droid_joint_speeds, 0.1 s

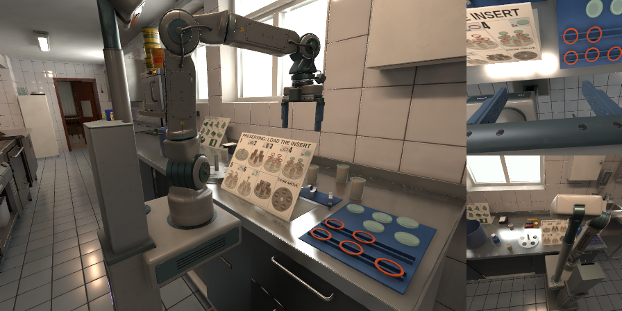R joints -30 -8 -56 105 -7 80 -25, 362 -197 343, 0 0 -100, 0 -100 0, 110. Torso joints 564. Base. Camera -233 -610 429, 59 76 -25, 78 -62 -3

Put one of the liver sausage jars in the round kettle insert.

[-0.03, -0.19, 0.30, 0.19, -0.13, -0.04, 0.28, 0.31, 0.000, 0.000, 0.000, 0.00]
